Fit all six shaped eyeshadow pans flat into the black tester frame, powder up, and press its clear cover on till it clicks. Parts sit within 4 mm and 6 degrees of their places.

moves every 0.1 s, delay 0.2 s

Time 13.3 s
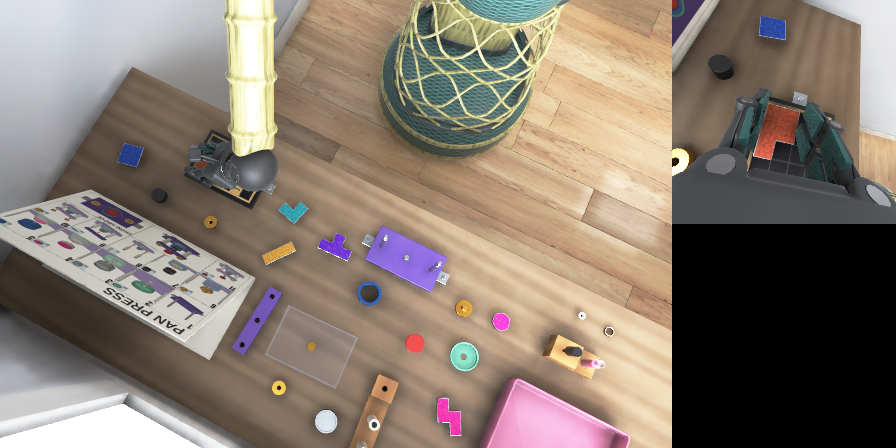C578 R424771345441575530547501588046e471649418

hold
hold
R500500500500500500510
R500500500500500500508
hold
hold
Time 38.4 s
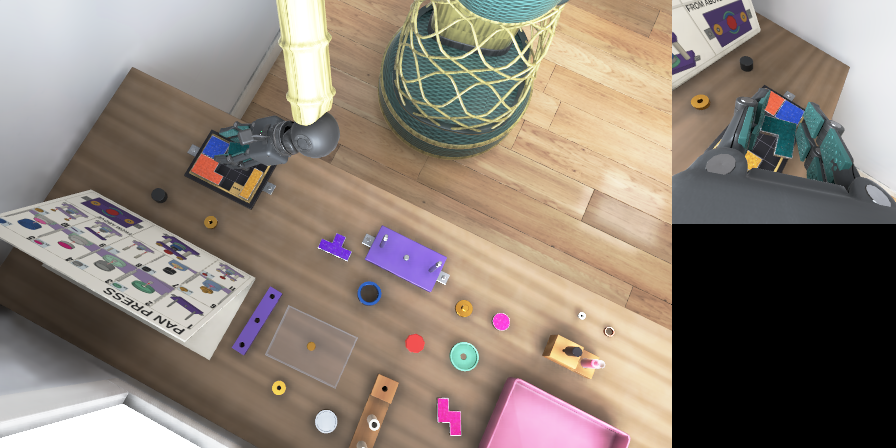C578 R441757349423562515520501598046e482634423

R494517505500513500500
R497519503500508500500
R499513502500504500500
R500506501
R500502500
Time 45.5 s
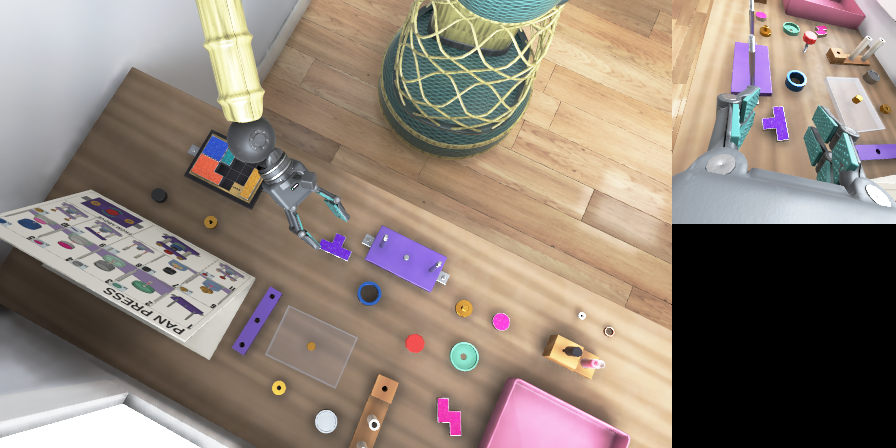C578 R490757306558561446432500427069e444665442

R510515492500485499500e502523475
R507519494500490500500e501520481
R504516497499494500500
R503509499
R501504500
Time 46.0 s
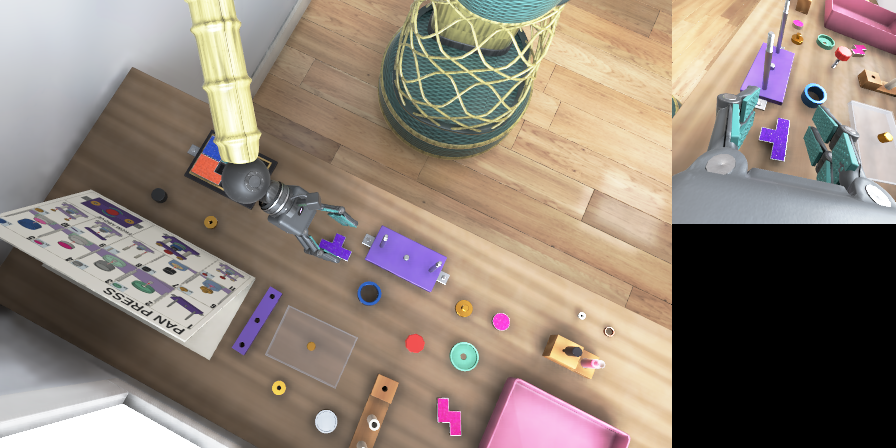C578 R495763301571561466456500410069e446675429

hold
R501500500
hold
hold
R500501501500500500494
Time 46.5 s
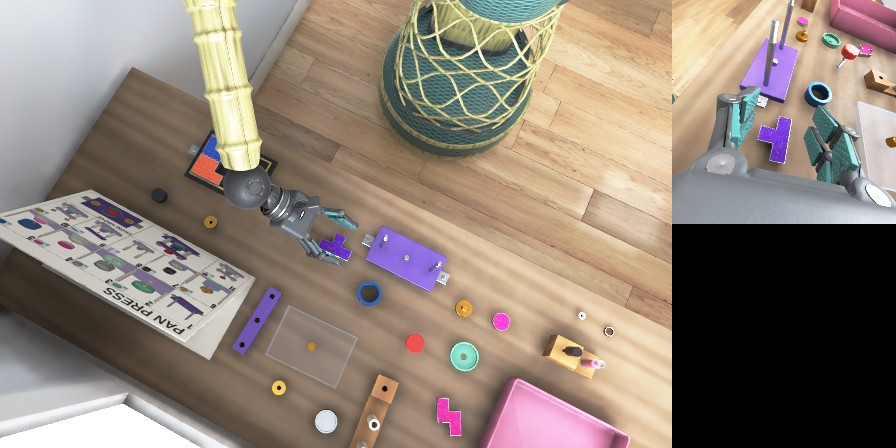C578 R496766301572561467458500409069e445677427

R500503501
R500507501
R500511501
R500513502
R500513501
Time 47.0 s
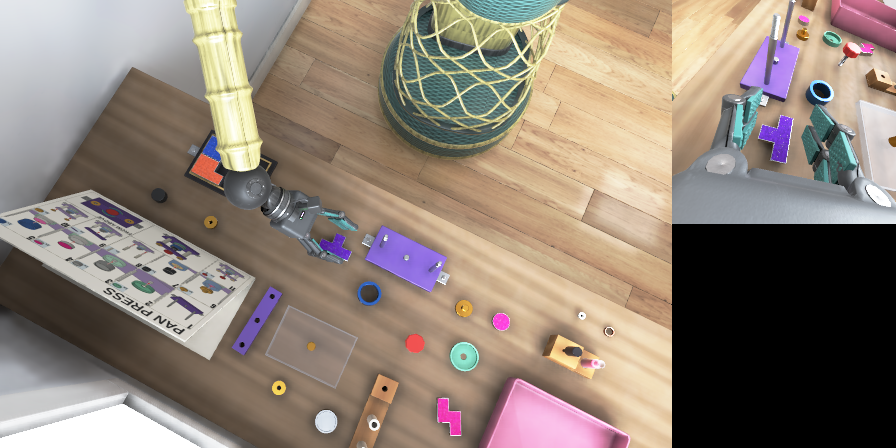C578 R496768301572561467458500409063e445678427

R500509500
R501504500
hold
hold
R500500500500500500474
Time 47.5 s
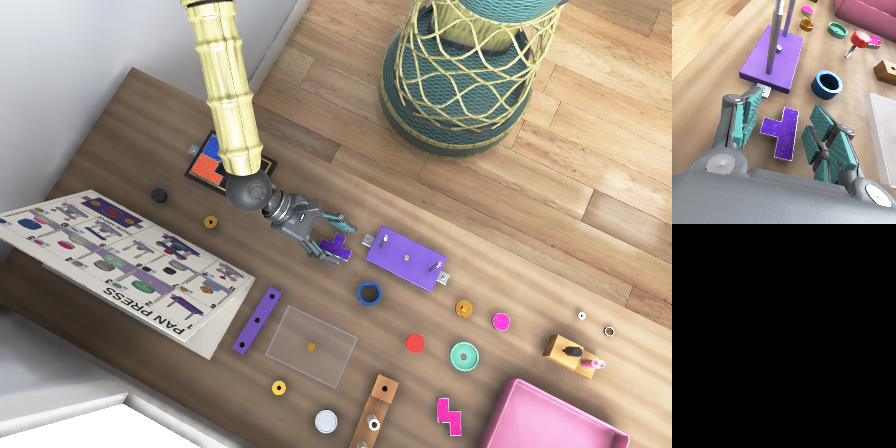C578 R496773302572561467458500409063e445681426

hold
hold
hold
R501499500
R501496500
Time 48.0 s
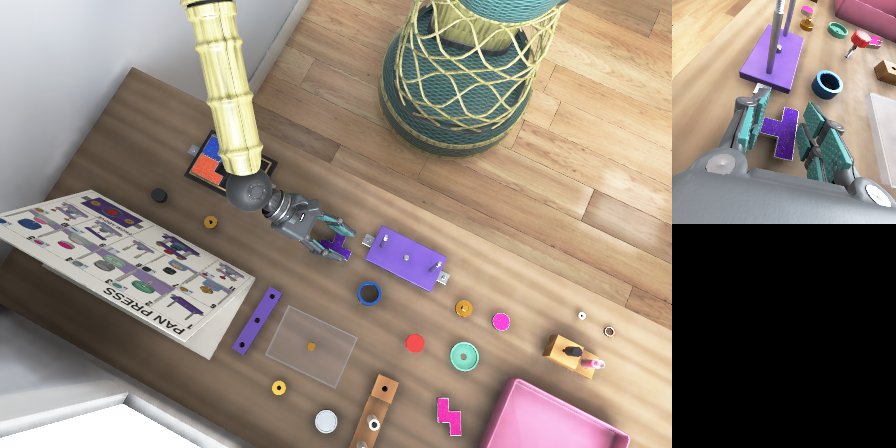C578 R496773302572561467458500409046e445681426

R500491500
R499480501500502500500
R497470503500506500500
R494467505500511501500
R491471506500515501500
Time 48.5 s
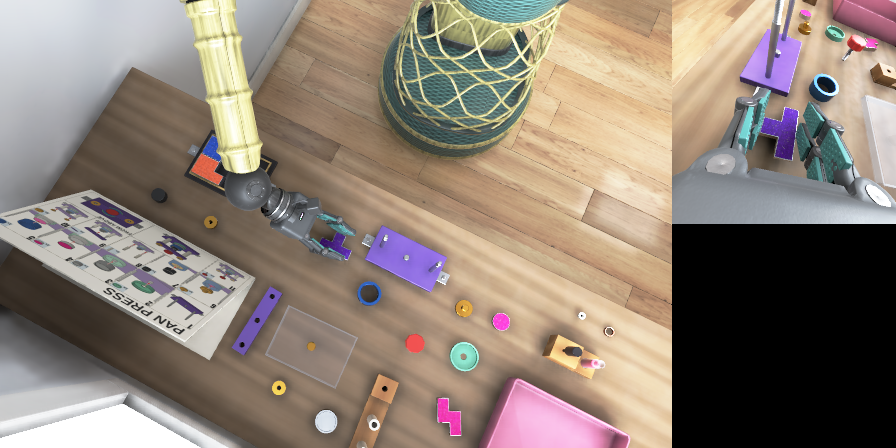C578 R495769302572561466457500410046e445678427

R488482507501518500500e495481528
R487491507500519500500e495485526
R487497508500519500500
R488499508500520500500
R489499508500520500500
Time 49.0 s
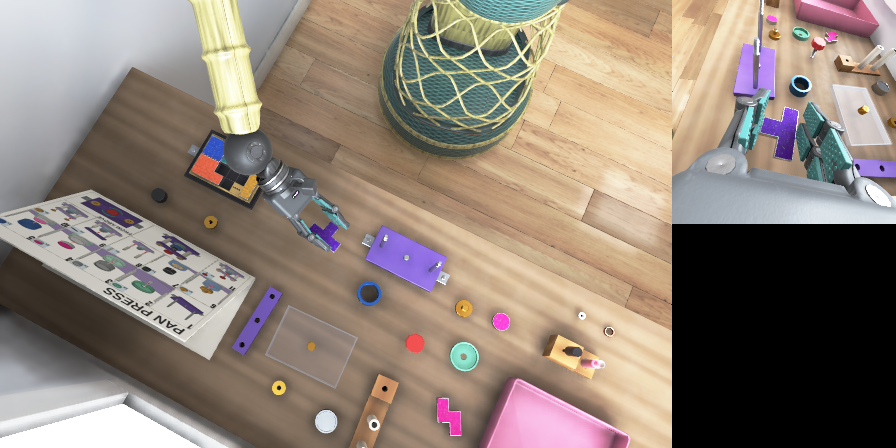C578 R490757305559561447433500425046e443667441

R488499508500519500500
R487500508500519501500
R487500507501520501500
R488499507501520500500
R489499507500520500500
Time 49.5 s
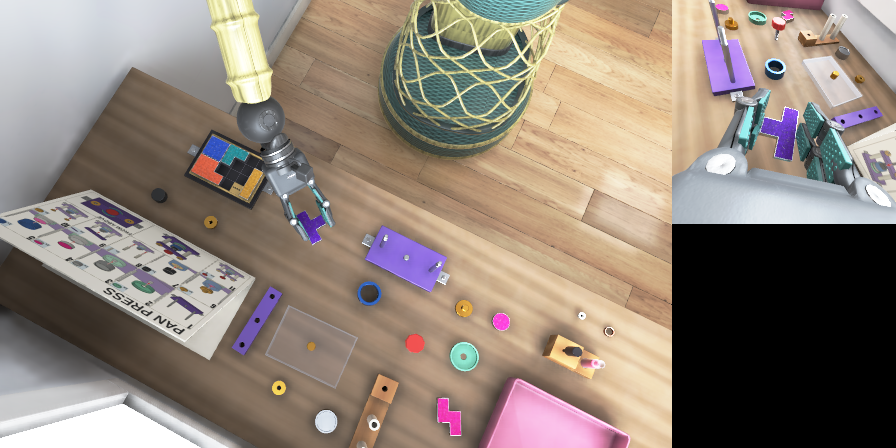C578 R483757309536561429411500454046e445658450

R488500508500520501500
R488500508500520501500
R489499507500519501500
R488500507500519500500e521480491
R487500507500520500500e523480488
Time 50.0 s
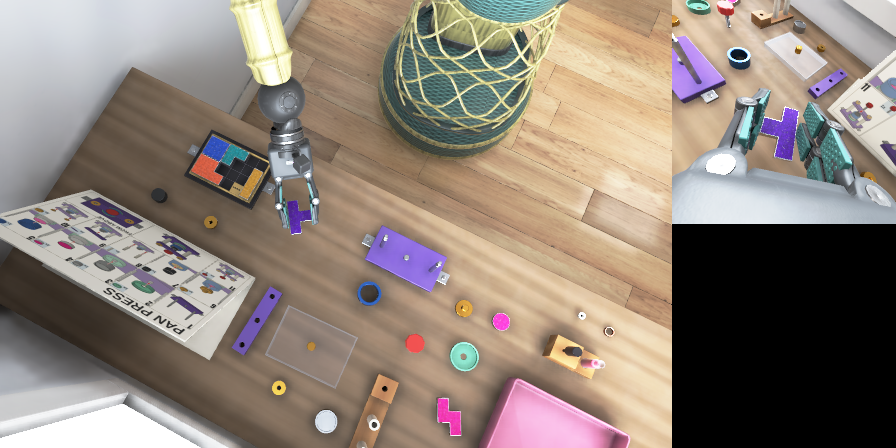C578 R476757314508561421400500491046e451648452

R489500507501520500500e522482487
R489499507501520501500e523483485
R488500508500520501500e524484484
R488500507500520500500e524485482
R489499507500520500500
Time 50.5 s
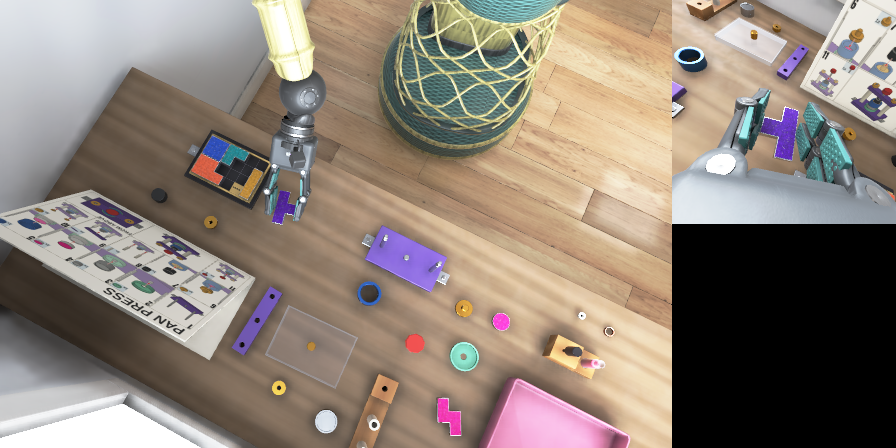C578 R469757318479561424404500527046e461639446

R489499507501520500500
R489500507501520501500
R489500506500520501500
R488500506500520500500
R488500507500519500500e524494481
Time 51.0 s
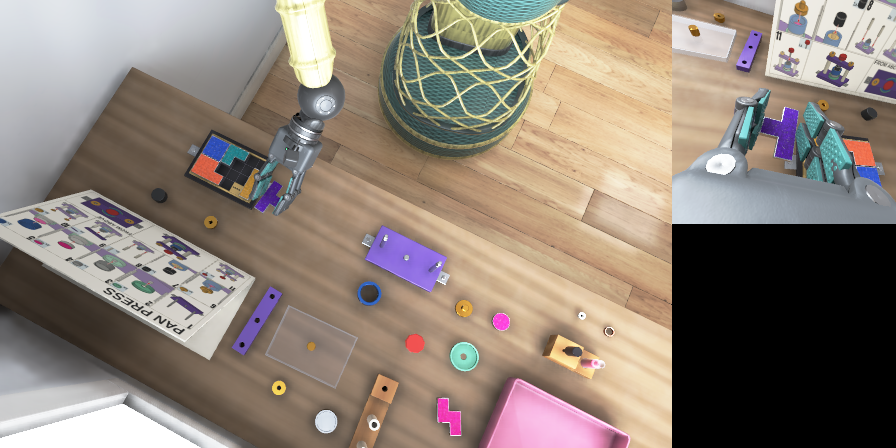C578 R462757322452561437420500560046e474632437

R489500507500519500500e523496480
R489499507500520500500
R488499506501520500500
R489501506501520500500
R489501506500520500500
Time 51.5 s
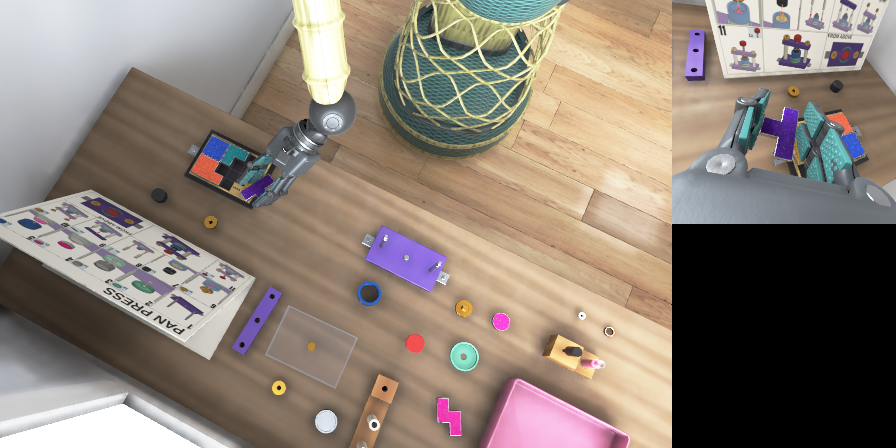C578 R455757327433561458447501585046e484629428

R489500506500520500500
R488500507500519500500
R489500507500519500500
R489499507500520500500
R488500507500520500500
